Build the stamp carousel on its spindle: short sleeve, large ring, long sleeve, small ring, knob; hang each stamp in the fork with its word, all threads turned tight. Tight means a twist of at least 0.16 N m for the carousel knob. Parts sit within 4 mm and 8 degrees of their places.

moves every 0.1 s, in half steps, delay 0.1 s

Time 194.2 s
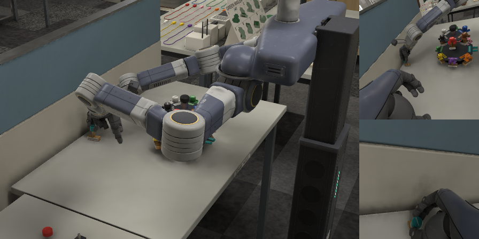C528 R425736680466591478446500584019t515530625i524563626m506565626r491540566l479539559e531676695 L459690583525597506522500402041t515482625i524426625m506426625r490460566l478461560e507644503

Rt500507498i500497499m500497498
Rt501513496i499496498m500495497r499501498l500501498
Rt501515496i499496498m499494498r500500497l501500497
R504498500t501513496i499495498r500500497l501501497
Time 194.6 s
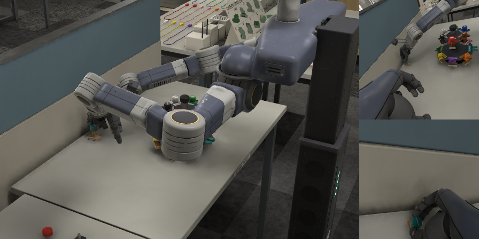C528 R425737680466591478446500584017t515531625i524562626m507564625r490540564l478539558e531676695 L459690583525597505522500402041t515482625i524426625m506425625r490460566l478461560e507644503

Rr500500497l501501498
R504494502i499494498r500500497l500500498
R502478500r500500497l500500498
R502458500e496478508
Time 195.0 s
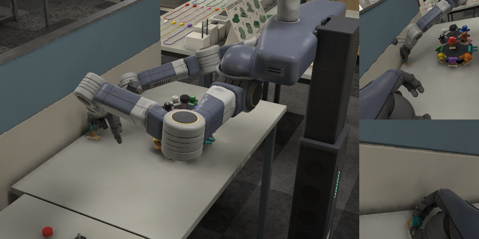C528 R426736680466591478446500584017t515531624i524562625m506564626r490540561l479540555e531676695 L459690583525597505522500402041t515482625i524426625m506425625r490460566l478461560e507644503

R502452500r500501497l500501498
R504458502
R504474500
Rr499501499l500501498
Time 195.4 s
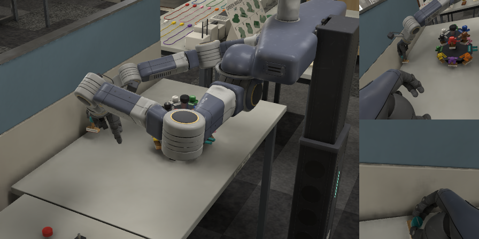C528 R425727680466591478446500584017t515531624i524562625m506564626r490541558l479541553e531672697 L459690583525597505522500402041t515482625i524426625m506425625r490460566l478461560e507644503

hold
hold
R506498488500490502500r500501499
R510498472500476502500
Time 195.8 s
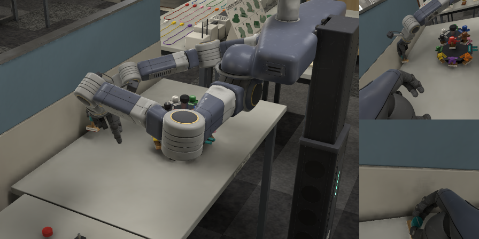C528 R425726679466591478445500584017t515531624i524562625m506564626r490542557l478542551e531672698 L459690583525597505522500402041t515482625i524426625m506425625r490460566l478461560e507644503

R516498456500464500500
R520498442500454500500e510502516
R522498436500448500500e510500516
R520498434500446500500e508502510
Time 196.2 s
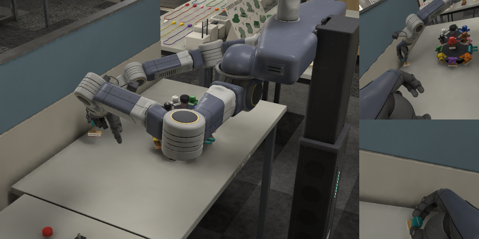C528 R429726668474591469423500564017t515531624i524562625m506564626r490542556l478542551e534673701 L459690583525597505522500402041t515482625i524426625m506425625r490460566l478461560e507644503

R520498432500446500500t501513496i499493498m500493497r500501500e502502502
R520498432500446500500e500500498
R522498432500446500500e496502492
R522498434500446500500e490504484
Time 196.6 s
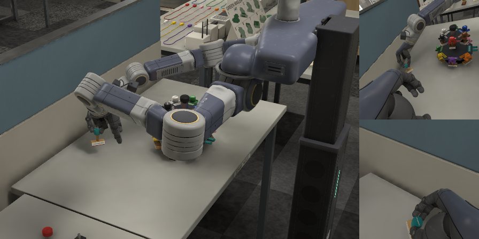C528 R433726653489592461404500528017t515531624i524562625m506564625r490543556l478542551e535673703 L459690583525597505522500402041t515482625i524426625m506425625r490460566l478461560e507644503

R524498434500446500500
R530498436500446500500
R536498440500444500500
R542498444500444502500
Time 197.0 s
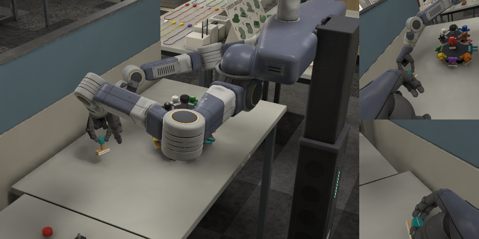C528 R440726637508592460402500482017t515531624i524562625m506564625r490543556l478542551e532676697 L459690583525597505522500402041t515482625i524426625m506425625r490460566l478461560e507644503

R548498446500446502500
R552498450500446500500
R556498452500444500500e486498474
R556498452500446500500e484494474
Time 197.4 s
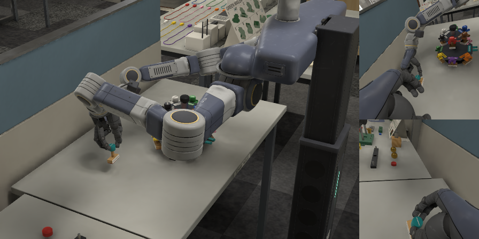C528 R450726627521591465415500448017t515531624i524562625m506564625r490543556l478542551e531678694 L459690583525597505522500402041t515482625i524426625m506425625r490460566l478461560e507644503

R556498452502446500500
R558498452502446500500
R558496456500446502500
R562498462500446500500
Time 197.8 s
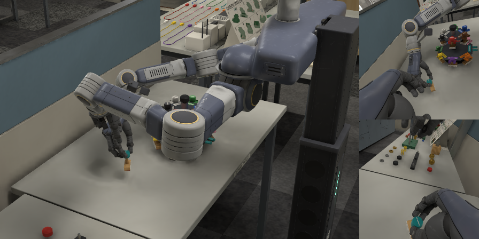C528 R463726616533592478443500418017t515531624i524562625m506564625r490543556l478542551e528677687 L459690583525597505522500402041t515482625i524426625m506425625r490460566l478461560e507644503

R566498468500446500500
R568498474500446500500e486490470
R570498482500446500500
R572498486500446500500
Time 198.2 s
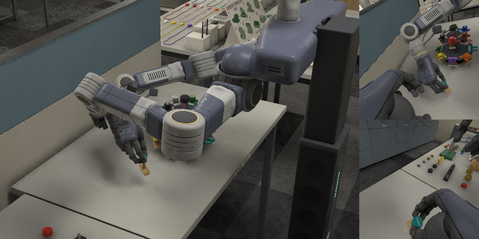C528 R477726610539592493481500402017t515531624i524562625m506564625r490543556l478542551e525676681 L459690583525597505522500402041t515482625i524426625m506425625r490460566l478461560e507644503

R576498488500446500500
R576498490500446500500
R576498492500446500500
R576498496500446500500e494496484
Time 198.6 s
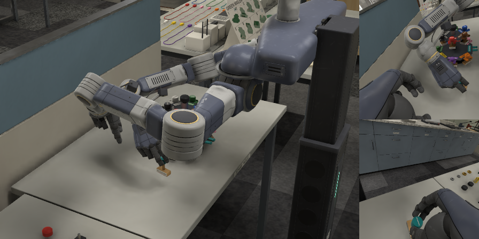C528 R493726608538592509522500403017t515531624i524562625m506564625r490543556l478542551e524676677 L459690583525597505522500402041t515482625i524426625m506425625r490460566l478461560e507644503

R576498504502446500500e496494488
R574498510502448498500e498498490
R572500518500448498500
R570498526500446500500
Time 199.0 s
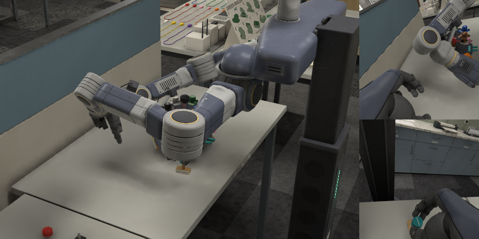C528 R511726611530592525564501423017t515531624i524562625m506564625r490543556l478542551e524677675 L459690583525597505522500402041t515482625i524426625m506425625r490460566l478461560e507644503

R570498530500446500500t500513496i498493498m501494498
R570498534500446500500e498490510
R566498538500446500500e490470514
R562498540500448500500e486458512
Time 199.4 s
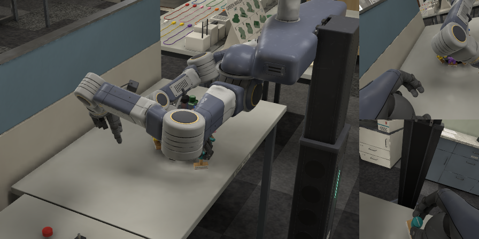C528 R523726617518592534587501451017t514531624i523562625m507564625r490543556l478542551e524676676 L459690583525597505522500402041t515482625i524426625m506425625r490460566l478461560e507644503

R558498546500448500500e486452512
R552498552500446500500e486448510
R546498558502446498500e486444508
R542498560500448498500e488438508
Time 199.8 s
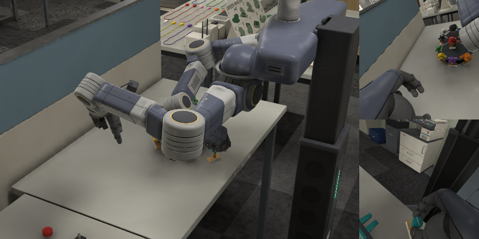C528 R534725628503592539600501491017t514531624i523562625m507564625r490543556l478542551e522666680 L459690583525597505522500402041t515482625i524426625m506425625r490460566l478461560e507644503

R538498560500450500500e490434506
R532500560500454500500e494446504
R522504554500462500500
R508508546500472500500
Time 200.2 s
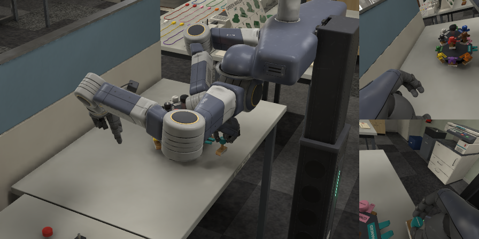C528 R541726641489592537596501527017t514531624i523562625m507564625r490543556l478542551e520653681 L460690583525597505522500402041t515482625i524426625m506425625r490460566l478461560e507644503

R490514536502484500500
R478518526502492500500
R484512512500498500500
hold
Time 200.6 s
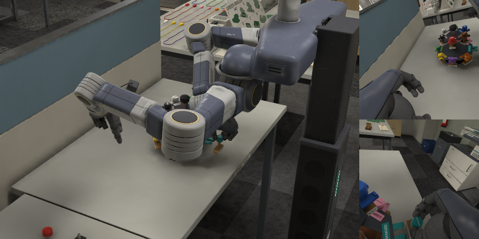C528 R538729648485592536592501538017t514531624i523562625m507564625r490543556l478542551e520653685 L459690583525597505522500402041t515482625i524426625m506425625r490460566l478461560e507644503

R502500500
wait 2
Rt502513497
R498500504500502500500
R490500510498504498500
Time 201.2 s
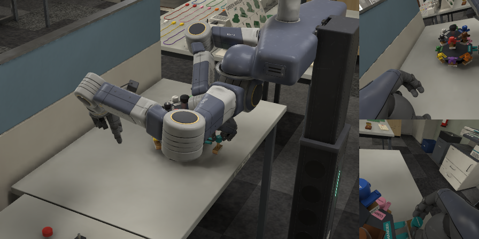C528 R538729648485592536593501538017t514531624i523562625m507564625r490543556l478542551e521653685 L459690583525597505522500402041t515482625i524426625m506425625r490460566l478461560e507644503

R482500514498504496500
R480500514e502490506
R480500514500502500500
R480500512
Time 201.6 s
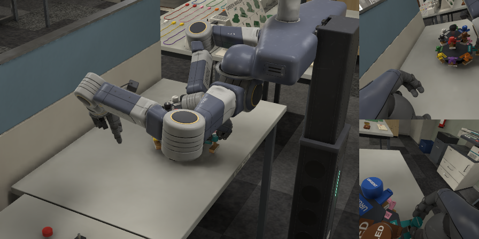C528 R534729651488593535594499535017t515531625i523562625m507564625r490543556l478542551e521652688 L459690583525597505522500402041t515482625i524426625m506425625r490460566l478461560e507644503

R484502512500498500500
R492504510500494500500
R498506508
R500504504
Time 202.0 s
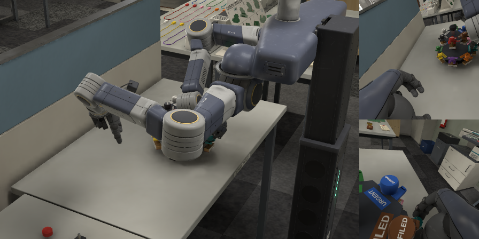C528 R530730653487593535593499537017t515531625i523562625m507564625r490543556l478542551e522652689 L459690583525597505522500402041t515482625i524426625m506425625r490460566l478461560e507644503

R500502502500502502500
hold
R502500500
R502500500500500500500
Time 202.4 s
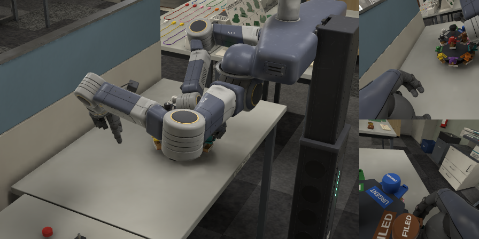C528 R530731654487593535593499536017t515531625i523562625m507564625r490543556l478542551e522652689 L459690583525597505522500402041t515482625i524426625m506425625r490460566l478461560e507644503

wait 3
R502498500t501507498i500496499m500497499
R502496500t499500500i500499500m500499500
R502494502t500498500i500502500m500502500
R504490500t500498500i499503500m500503500
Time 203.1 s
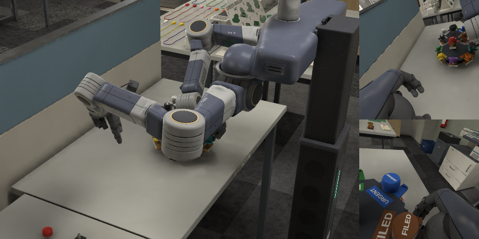C528 R530730653487593535593499536018t515530625i524562625m507564626r490543556l478542551e522652689 L459690583525597505522500402041t515482625i524426625m506425625r490460566l478461560e507644503

R508474488t501497500i500504500m500504500e494476488
R516458476t500492500i500507500m500507500r500499502l500499501
R534450470t500490500i500509500m500508500r500500504l501497503e492458476 Le496502502
R554450468i500507500r500499504l501498505e492460474
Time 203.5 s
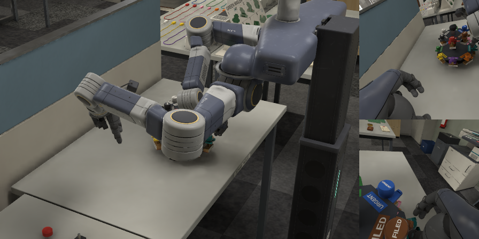C528 R531725651487593535593499536028t515525625i523567626m507569626r490543557l478541551e521648687 L459690583525597505522500402041t515482625i524426625m506425625r490460566l478461560e507644503

R572450470t500497500m499502500l500499503e494474478
R582454475r500497504l500500502e496490482
R572464480r500498504l500501503e496492482 Le498500500
R552476486r500499504e496496484
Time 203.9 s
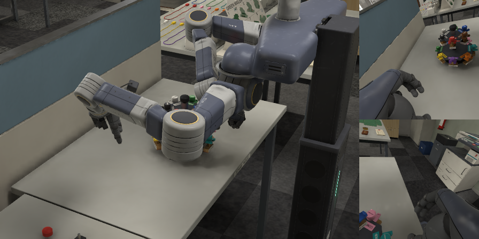C528 R545714644486592535593500537041t515519625i523574626m506575626r490541562l478539555e520641682 L459690583525597505522500402041t515482625i524426625m506425625r490460566l478461560e507644503

R526486494l500500502
R510496498l500500501
Rr500500501
Rl501500501
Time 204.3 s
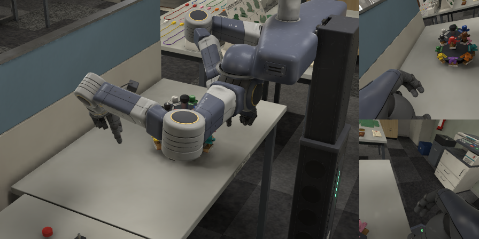C528 R552711642487593535593500537041t515519625i523574626m506575626r490540565l478540558e519640680 L459690583525597505522500402041t515482625i524426625m506425625r490460566l478461560e506644503

R502500502
hold
hold
R502502502
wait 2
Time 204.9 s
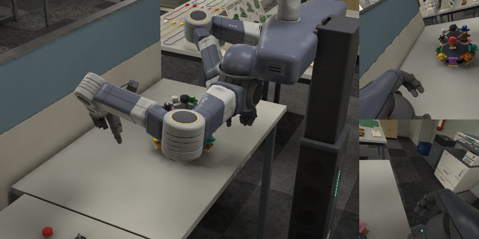C528 R552711642487593536593499536041t515519625i523574626m506575626r490540566l479540559e519641680 L459690583525597505522500402041t515482625i524426625m506425625r490460566l478461560e506644503

hold
hold
hold
hold
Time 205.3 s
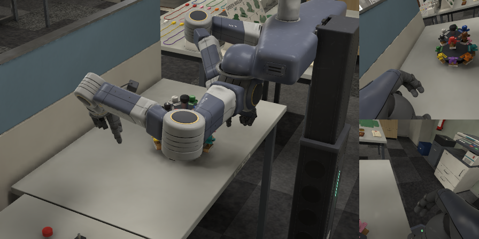C528 R552711642487593535593499536041t515519625i523574626m506575626r490540566l479540559e519641680 L459690583525597505522500402041t515482625i524426625m506425625r490460566l478461560e506644503

hold
hold
hold
hold
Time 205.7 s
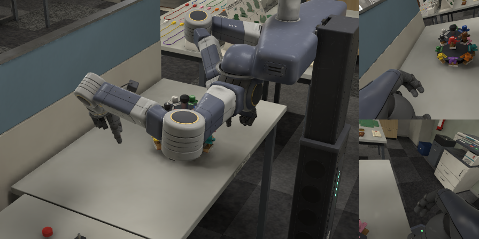C528 R552711642487593535593499536041t515519625i523574626m506575626r490540566l479540559e519641680 L459690583525597505522500402041t515482625i524426625m506425625r490460566l478461560e506644503

done
